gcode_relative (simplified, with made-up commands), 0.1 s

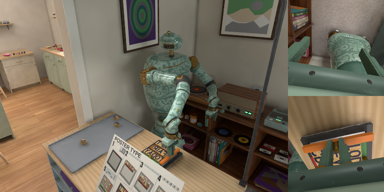R 500 -467 930, 0 0 -100, 6 -100 0, 13. L 331 207 762, 0 0 -100, 0 -100 0, 110. Base. Camera 1102 -1137 1711, -70 57 -42, 65 76 -4

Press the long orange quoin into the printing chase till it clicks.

T1 G91 G1 X0.4 Y1.3 Z-7.0 A0.0 B0.0 C0.0 S6.7
